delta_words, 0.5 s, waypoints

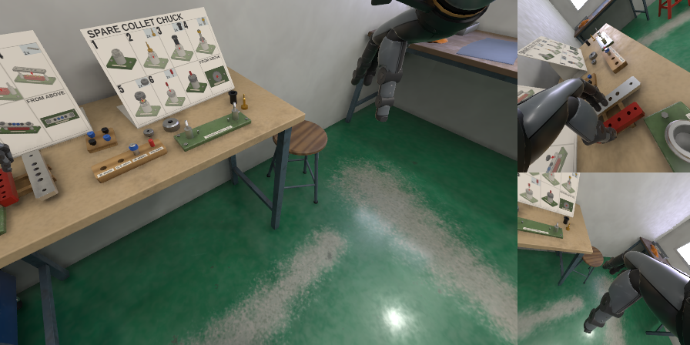R 190 184 356, 0 100 0, 7 0 100, 96, tips 17 -13 122, 29 106 123, 6 107 125, -18 107 121. L -627 378 360, 0 100 1, -72 1 -69, 46, tips 17 -15 124, 26 -78 125, 6 -78 125, -13 -41 67. Base. Camera 454, 0 73 69, 100 0 0

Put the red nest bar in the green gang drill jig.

R right 1 L left 2 down 42 near 1 cw 1 tipleft 1 close 1t500500500i500500500m500500500r500500500 B500500500
